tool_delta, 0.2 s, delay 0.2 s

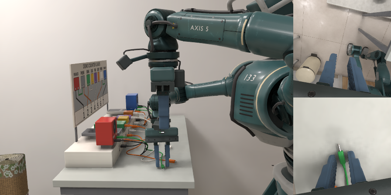R 43 375 1018, 1 98 -20, -100 -1 -7, 22. L 34 150 663, 0 100 0, 9 0 100, 22. Base. Camera 392, 0 14 99, 100 3 0

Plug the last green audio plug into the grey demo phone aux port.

R499500503500500501500 L500500500 B500500500
